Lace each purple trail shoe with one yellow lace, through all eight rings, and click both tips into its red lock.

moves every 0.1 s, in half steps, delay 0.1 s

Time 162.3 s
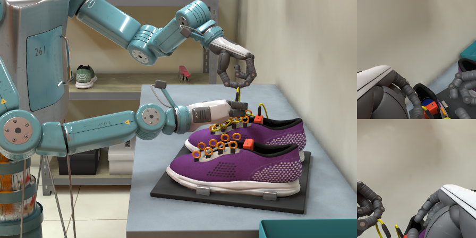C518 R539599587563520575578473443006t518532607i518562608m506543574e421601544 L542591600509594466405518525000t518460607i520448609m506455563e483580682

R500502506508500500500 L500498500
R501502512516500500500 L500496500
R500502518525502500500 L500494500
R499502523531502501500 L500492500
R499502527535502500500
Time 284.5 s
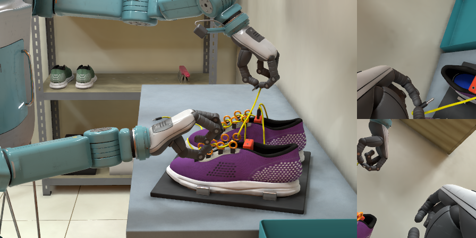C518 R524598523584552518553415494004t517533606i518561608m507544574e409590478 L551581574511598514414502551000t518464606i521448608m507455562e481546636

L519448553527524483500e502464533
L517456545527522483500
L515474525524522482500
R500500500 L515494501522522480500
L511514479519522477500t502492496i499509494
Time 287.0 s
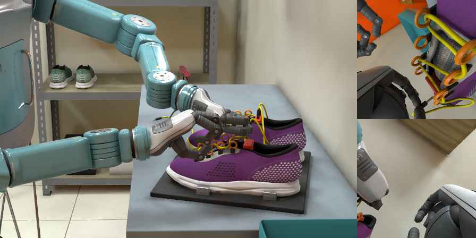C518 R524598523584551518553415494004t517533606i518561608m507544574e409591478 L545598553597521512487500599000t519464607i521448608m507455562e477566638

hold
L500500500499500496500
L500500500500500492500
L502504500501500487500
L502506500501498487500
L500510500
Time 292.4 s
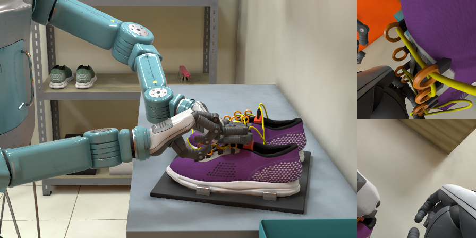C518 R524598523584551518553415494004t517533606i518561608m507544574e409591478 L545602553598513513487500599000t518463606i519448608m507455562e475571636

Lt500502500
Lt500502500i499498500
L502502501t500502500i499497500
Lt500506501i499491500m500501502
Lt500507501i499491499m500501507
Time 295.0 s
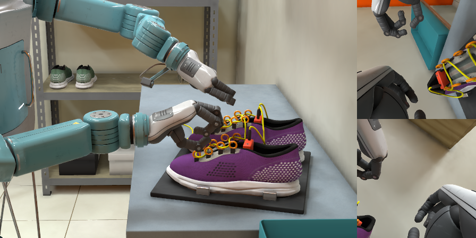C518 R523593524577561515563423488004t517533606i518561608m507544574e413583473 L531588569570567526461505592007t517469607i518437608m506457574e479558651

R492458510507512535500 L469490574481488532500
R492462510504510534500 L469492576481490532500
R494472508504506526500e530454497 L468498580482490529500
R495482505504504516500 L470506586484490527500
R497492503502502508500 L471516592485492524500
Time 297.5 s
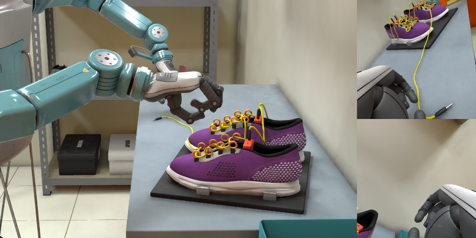C518 R520585526560579513579443480004t517533606i518561608m507544574e421571471 L497627682486598486431500572007t517469607i518437608m506457574e429542712

hold
hold
L500500498
L494508493
L488518486500502500500
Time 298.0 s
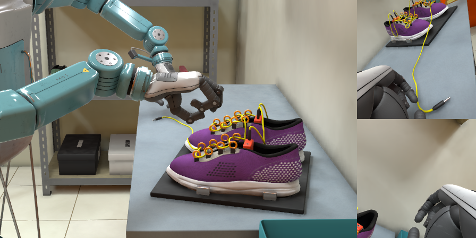C518 R520584526560579513579443480004t517533606i518561608m507544574e421571471 L496628683485598486431500572007t517469607i518437608m506457574e429543712

L484526477
L481532474
L486530479
L493524489
L497516497
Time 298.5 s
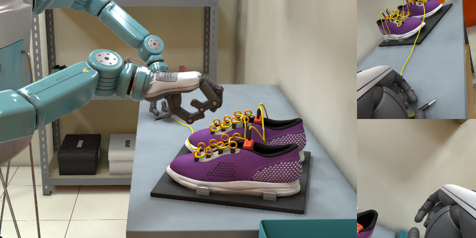C518 R520584526560579513579443480004t517533606i518561608m507544574e421571471 L492635678485598486431500573007t517469607i518437608m506457574e430544712

L500512500
L500506500
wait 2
L500502500t500495500i501505500
hold
L500500500i500505500
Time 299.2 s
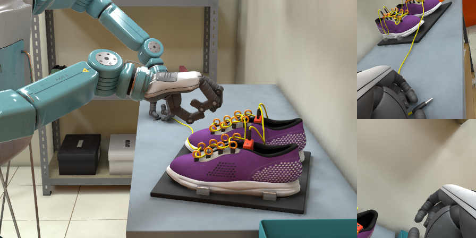C518 R520585526560579513579443479004t517533606i518561608m507544574e421571471 L492637678485598486431500573004t518467606i518440608m506457574e431545712

Li500505500
Li500505500
Lt500499500i501505500
Lt500497500i500502500
Lt500500499i500501499
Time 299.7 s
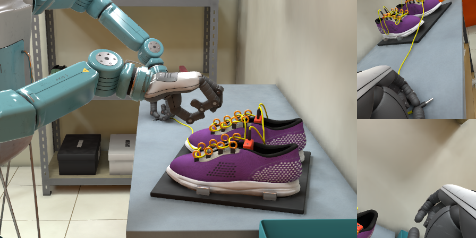C518 R520585526560579513579443480004t517533606i518561608m507544574e421571471 L492637678485598486431500573000t518464606i519446608m506457574e431545712

Lt500498498i500503498m500500498
Lm500500497
L500496500t501497499i501504499m500500497
L500490500t501496499i501504498m500500497
L500484500i501505497m500500497
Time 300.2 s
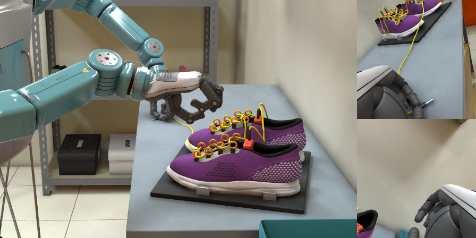C518 R520585526560579513579443480004t517533606i518561608m507544574e421571471 L492637678485598486431500573000t518464606i519447608m506457571e431545712

L500482498t501494498m500500497
L500488500t500494497i501506496m500500497
Lt500493497i501507496m500500497
Lt500494497m500500497
Lt500496499i501504498m500499498
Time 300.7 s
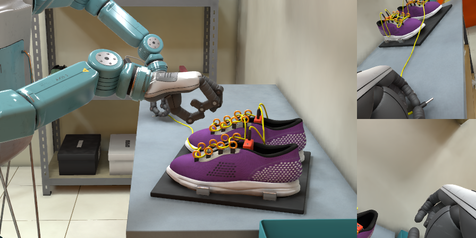C518 R520584526560579513579443480004t517533606i518561608m507544574e421571471 L492634678485598486431500573000t518463606i519447608m506457566e429544712

Lt500497499
Rt500498501i499502500 L501496498t500496498i501505497m500499499
L507488494500498500500m500499499
L521476485501492504500
Rt500499500 L540464471504484507500
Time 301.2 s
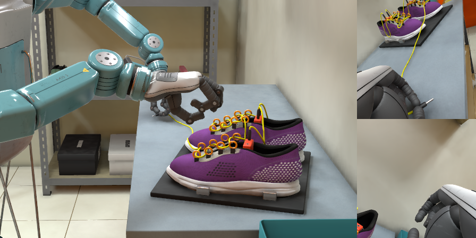C518 R520585526560579513579443480006t517532607i518563608m507544574e421571471 L493633678485598486431500572000t518463606i519447608m506455564e429543712

L558456459507476511500
L570452450507470513500
L572452441507468511500
L566456432506470507500
L553464421503474503500e542510479
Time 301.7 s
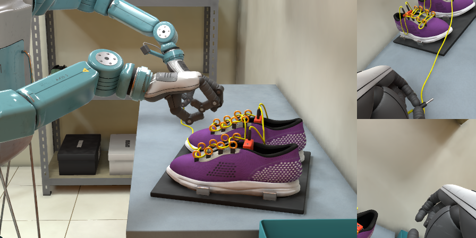C518 R520585526560579513579443479007t517531607i518563608m507544574e421571471 L507622667479597487418490556000t518463606i519447608m506455564e435547710

L537474408500478498500
L525478401498480492500
L518482397498480490500t500495497i501506496m500500499
L518482397498482490500t500494497i501507496
L520484396498482490500t501493496i502508495
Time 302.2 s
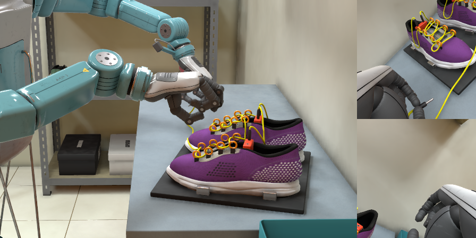C518 R520584526560579513579443480007t517531607i518563608m507544574e421571471 L516614643484597484408492539000t518463606i519447608m506455563e446550704

L517484395498484490500t501492496i502509494
L511484396498486490500t501491495i502510493
L503486396497488488500t500492496i500509494
L492490395495492489500t501491495
L486492394495496489500t500494497i499507496e542524444
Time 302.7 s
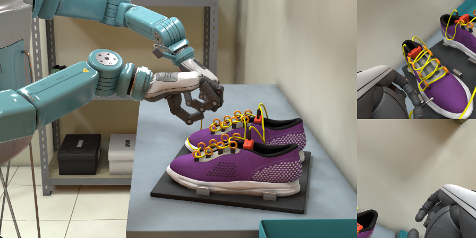C518 R520585526560579513579443479007t517531607i518563608m507544574e421571471 L520610615495598481404501527000t518463606i521447608m506455563e458556692

L482492395497500486500t501495498i497504497e541524440
R500504502501500498500 L482492395496500484500e537528435
R499508504503498495500 L487494396495498481500i500505497e534534428
R498518509506494490500 L495492406501496477500
R497530511510490483500 L503494421506492476500
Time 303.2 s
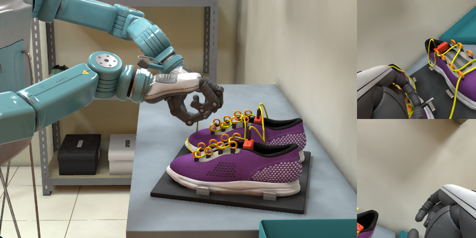C518 R520585527561578514579442479007t517531607i518563608m507544574e421572472 L517608588508597477404514525000t518463606i520447608m506455563e468564676

R496540516513488478500 L513496435513486476500
R495544520515488476500 L519498444519482477500
R494544524515488476500 L521496452521482476500
R496544526513488478500 L519498454521482478500i501506496
R499542531509490485500e481552538 L515496453516484482500i501505497e511498413
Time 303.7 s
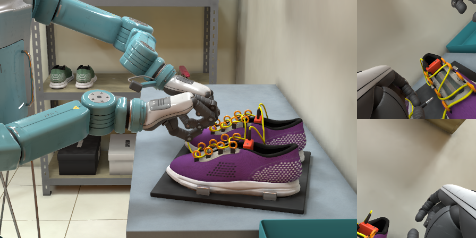C518 R519594532572563528569430480007t517531607i518563608m507544574e413585475 L521607571531595491407532516000t518463606i519447608m506455563e475569653

R505538538506494490500e496538540 L508496449511490487500i501506496
R508532541e504530542 L503498454507494494500i501505497
R510530539 L499504463
R508530533 L498512476
R505530521 L499520488
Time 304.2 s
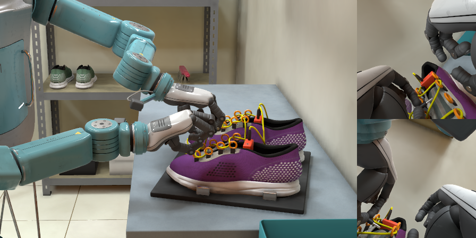C518 R521604541575556535564426479007t517531607i518563608m507544574e411595485 L523606560540592503409539511000t518463606i520447608m506455563e476569635

R503526512 L499520496
R501518504 L500514500
R501510504 L500508500
L500504500
R500500500
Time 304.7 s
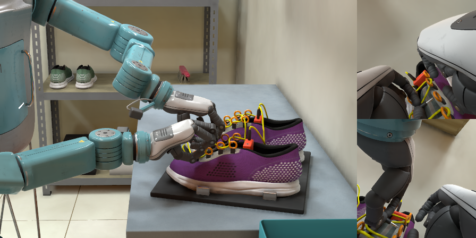C518 R522609545575556535564426479007t517531607i518563608m507544574e411599491 L523610558540592503409539511000t518463606i520447608m506455563e475571633

hold
hold
hold
hold
R500502502496504499500 L501502498498502499500
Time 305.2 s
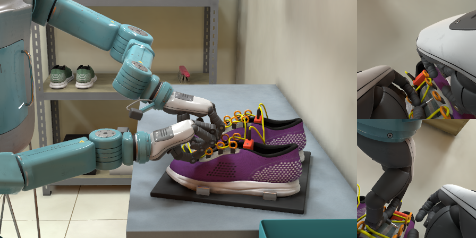C518 R522609545575556535564426479007t517531607i518563608m507544574e411599491 L523610558540592503409539511000t518463606i520447608m506455563e475571633

R501504504492510500500 L502506493493506498500
R500506508485518498500 L501508487487512499500
R500506510481522497500 L502508483484518502500
R500510510481524499500 L502506483482522502500
R500508506482522500500e512506530 L502506485482520502500
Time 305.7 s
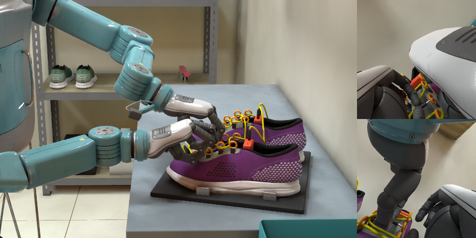C518 R522610545579557521561423480007t517531607i518563608m507544574e411601495 L523612556540591493410540516000t518463606i520447608m506455563e474572636

R499508504486516501500 L501504487486516501500
R500504502490512500500 L500502492490510502500
R500504502494508501500
L500500500498502500500
hold
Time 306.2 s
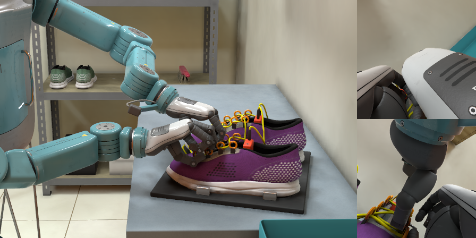C518 R522612546581559503558421480007t517531607i518563608m507544574e413602501 L523612552536591479411541522000t518463606i520447608m506455563e474573641

hold
R500498502t500503500i500497500
R499498502t500505500i501495500
Ri501495500
Ri500495500
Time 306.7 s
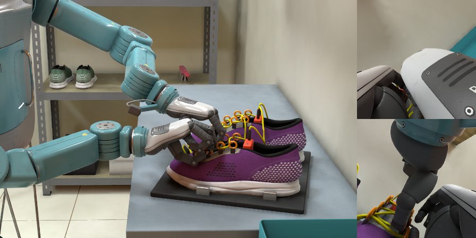C518 R522612546580559503559421480002t517534607i518560608m507544574e413602501 L523612552536591478412541522000t518463606i520447608m506455563e474574641

Ri500495500
Rt500501500i500495500
Rt500502500i501495500
Rt500503500i501495499
Rt500503500i501495499
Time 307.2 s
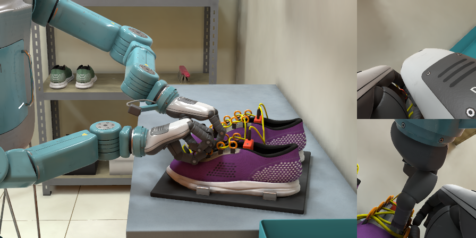C518 R522612546580559503559421480000t517537607i519553608m507544574e413602501 L523612552536591478412541522000t518463606i520447608m506455563e474574641

Rt500504500i500499500
Rt500502498i500497498
Rt501506496i501493495m500500498
Rt501509493i502489492m500500497
Rt502510494m500500497
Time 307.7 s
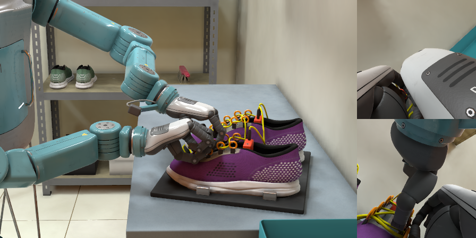C518 R522612546580559503559421480000t517538607i519551608m507544573e413602501 L523612552536591478412541522000t518463606i520447608m506455563e474574641

Rm500500497
Rm500500497 Lt500496498m500500501
Rt501510494m500500497 Lt500499499i500499499m500501505
Rm500500497 Lt500503500i499493499m500501509
Lt500505501i499491500m500499507
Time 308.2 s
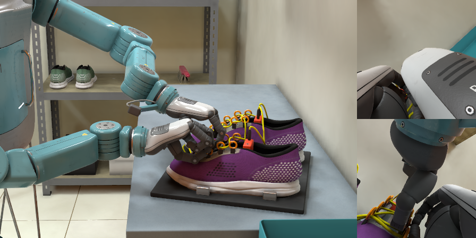C518 R522612546580559503559421480000t518538606i520551608m507544568e413602501 L523612552536591478412541522000t518464606i520446608m506456566e474574641

Rm500500497 Lt500505501i498492500m500500506
Lt500503500m500501504
Rm500500497 Lt500501499i499499500
Lt500500499
hold
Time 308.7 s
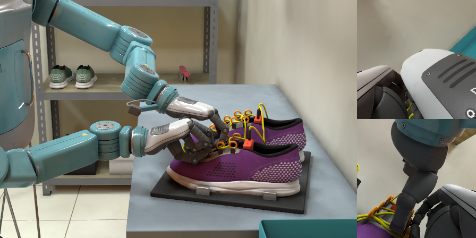C518 R522612546580559503559421480000t518538606i520551608m507544564e413602501 L523612552536591478412541522007t518469606i518438608m506457574e474574641

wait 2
R500498498 L500498500498500500500
R498498492497500503500 L500492500494502501500
R499498486493498506500 L500484502490504502500
R498498482494498508500 L501480504486506503500
R495498481495498505500 L501476506484506504500e503488528
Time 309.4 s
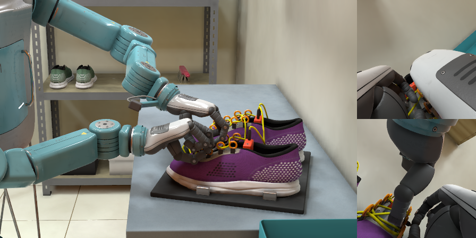C518 R521612544579562502561423483000t518538606i520551608m507544563e413601500 L523610552535590473411541522006t518469606i518438608m506457574e474573643

R495498479495500503500 L500480502486506503500
R495498479494500501500 L498484492488504503500
R495498479496500501500 L496492483490502502500
R495498479496500501500 L496496476492502502500
R495494481494500501500 L496500474494502501500
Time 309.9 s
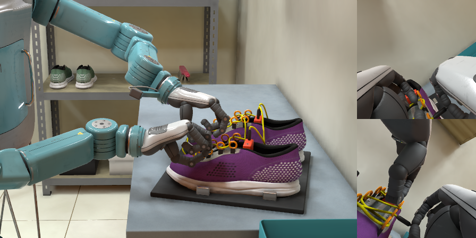C518 R520611538577564499563423487000t518538606i520551608m507544563e411600494 L523606549531587462411541521006t518469606i518438608m506457574e474573646

R497488486494500501500 L493500473494500501500
R499484488494500501500 L494500475494500501500
R498482492494500501500 L494502475494500501500
R499484494494500501500 L497504478494500501500
R499488496 L496510483
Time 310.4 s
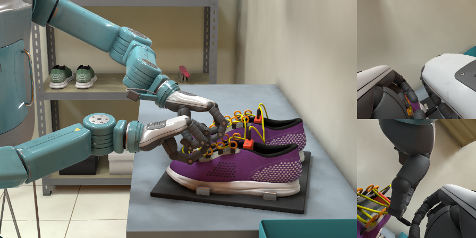C518 R519608535576564496564424491000t518538606i520551608m507544563e411598491 L521606543529586458411540519006t518469606i518438608m506457574e473574642

R500492498498500500500 L497512488
Re507494494 L498512492
L499508496
hold
hold
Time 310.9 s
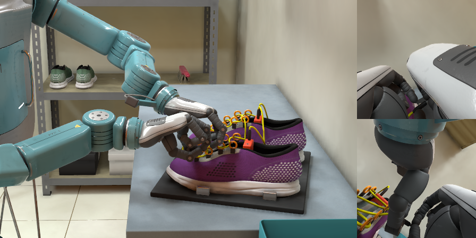C518 R519607535576565495564424492000t518538606i520551608m507544563e412597489 L521609541529585457410540519006t518469606i518438608m506457574e473576639

R500500500
hold
Lt500497500i500503500
L500498500t500495500i500505500
L498496500
Lt500502500i501505500
Li501505500
Li501505500
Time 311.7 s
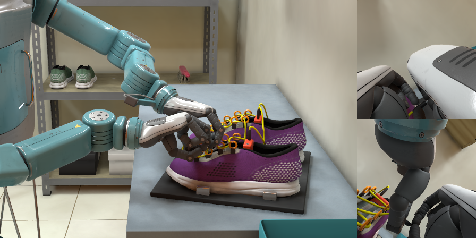C518 R519607535576565495564424492000t518538606i520551608m507544563e412597489 L520608541529585457410540519001t518467606i519444608m506457574e473576639

Lt500501500i500501500
Lt500497499i500502499m500500499
Lt500494498i500504497m500500497
Lt501492497i501506496
Lt501493497m500500497
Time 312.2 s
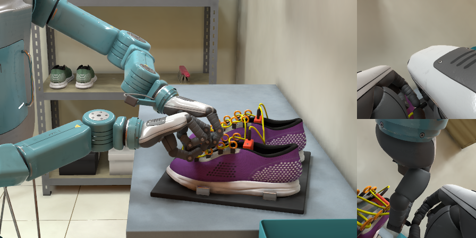C518 R519607535576565495564424492000t518538606i520551608m507544563e412597489 L520608541529585457410540519000t518466606i519447607m506457573e473576639

Li501506497m500500497
Lm500500497
Lt500493498m500500497
Li501507496m500500497
Lt501493497m500500497
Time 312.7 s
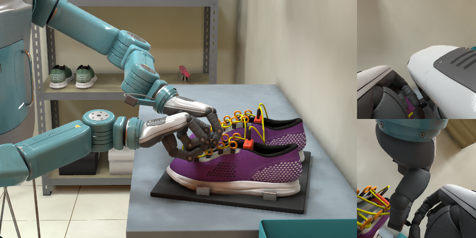C518 R519607535576565495564424492000t518538606i520551608m507544563e412597489 L520608541529585457410540519000t518464606i519448608m507457568e473576639

Rt501509495i501490493m500501500 Lm500500497
Rt500504498i500495497 Lt501490495i502510494
Rt500499500i500501500m500499500 Lm500499498
Rm500499500 Lt501489494i502511493
Rt500498500i500502500 Lt501490495
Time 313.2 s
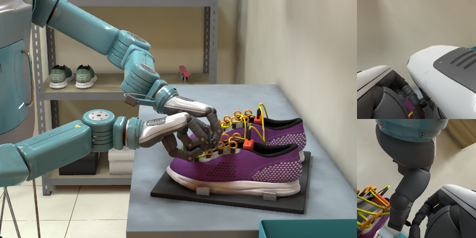C518 R519607535576565495564424492000t517538606i519551608m507544563e412597489 L520608541529585457410540519000t518464606i519448608m507456564e473576639

Rt500497500i500503500
Rt500496500i500504500
Rt500491501i499510500m500500505
Rt500493501m500500506
Rt500498500m500500506
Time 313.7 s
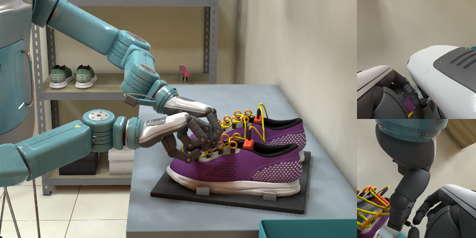C518 R519607535576565495564424492003t518532607i520557608m507544564e412597489 L520608541529585457410540519000t517464606i520448608m507456563e473576639

Rt500502499i499501499m499500506
Rm499500505
Ri499500500
R499498496m500500502 L502498501502500501500
R498496490 L507492504505500503500
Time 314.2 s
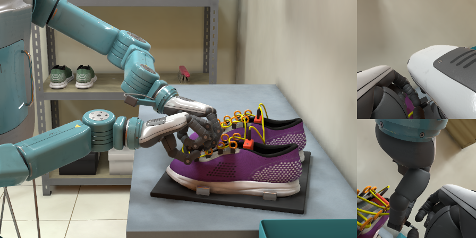C518 R519607535576565495564424492007t518531606i518563608m506543573e412597489 L520608541529585457410540519000t517464606i520448608m507456563e473576639

R496494484 L520482514510500508500e517464502
R496496484 L531472527518500514500
R497496488 L537468549519500520500
R499498494 L537472567518502522500
L538478587512502524500
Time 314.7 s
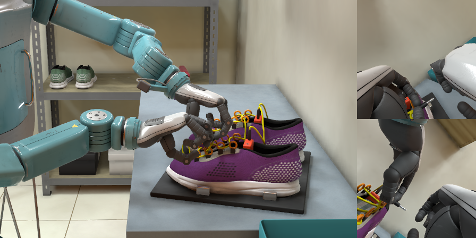C518 R518606532576565495564424492007t518531606i518563608m506543574e411596487 L526604547521592466407530523000t517464606i520448608m507456563e477567641

R502500501500502502500 L535482600506502523500e505462571
R508496508502502510500 L532486605502500524500e498466577
R514490515505502519500 L533486607502500524500
R520484524507502527500 L532486605504502524500
R524482529508504533500 L532488605504502524500
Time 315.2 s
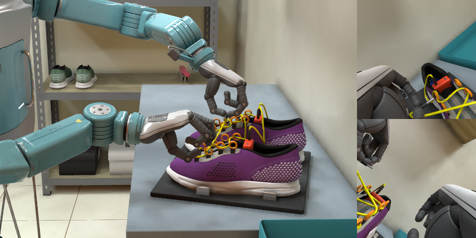C518 R520605533572570496569428490007t518531606i518563608m506543574e414595488 L534599572501596472404508525000t517464606i520448608m507456563e477558658

R527482533509504537500 L528492588503500522500
R529482532512504538500 L520500563503500520500
R528482536511504536500 L505516511501500514500
R527486543508504533500e557458548 L492532461
R525494551506502523500e548466554 L482544426
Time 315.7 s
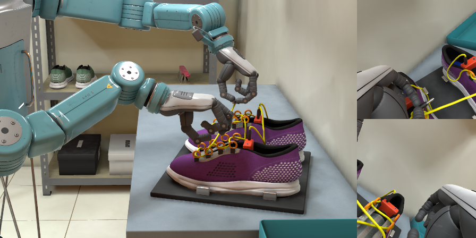C518 R525601542546589501587455482007t518531606i518563608m506543574e429586496 L539598591484595474404491526000t517464606i520448608m507456563e476555665

R523504560503502514500e535478557 L476546413
R515516552 L478540421500500500500
R508522533 L483530438
R504524516 L490518459t502490495m500499499e505504470
R502516508 L494510477
